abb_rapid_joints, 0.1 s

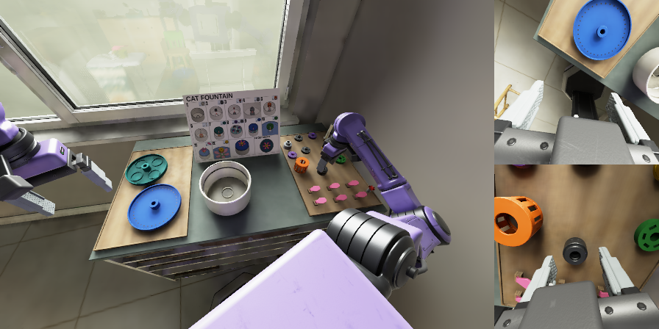R joints 146 125 50 109 -62 -139 42, 317 -574 60, 0 0 -100, 2 -100 0, 64. L joints 151 35 48 103 -13 -101 78, 453 167 297, 0 0 -100, 0 -100 0, 94. Torso joints 724. Base. Head -32 50. Camera 115 -41 606, 54 -34 -77, -54 -84 0
T_ROB_R: MoveAbsJ [146.4,125.3,50.1,109.2,-62.1,-138.6,42.5], vmax, fine, tool0;
T_ROB_R: g_MoveTo 63.9;
T_ROB_L: MoveAbsJ [151.4,35.1,47.9,102.7,-12.9,-101.2,77.7], vmax, fine, tool0;
T_ROB_L: g_MoveTo 94.0;
Set_torso [724.4];
Set_base [0.0,0.0,0.0];
Set_head [-32.5,50.0];

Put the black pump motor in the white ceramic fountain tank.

T_ROB_R: MoveAbsJ [148.2,127.9,46.9,108.8,-67.3,-135.8,39.4], vmax, fine, tool0;
Set_head [-32.4,50.1];
